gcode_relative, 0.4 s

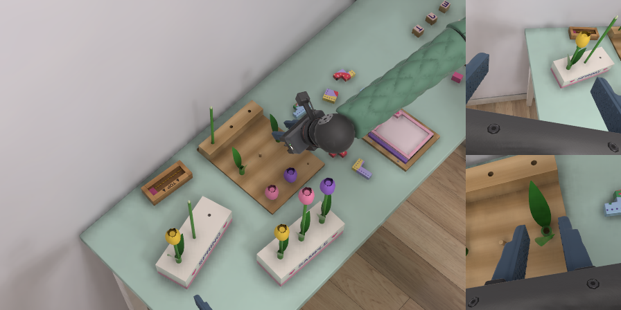R 777 78 871, 70 12 -70, 18 -98 1, 32. L 461 578 1105, 86 -6 -50, -11 -99 -7, 110. Base. Camera 23 700 2390, 43 -27 -86, -57 -82 -3

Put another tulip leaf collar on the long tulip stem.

T1 G91 G1 X15.3 Y2.8 Z-15.8
T2 G91 G1 X-0.4 Y0.2 Z0.0
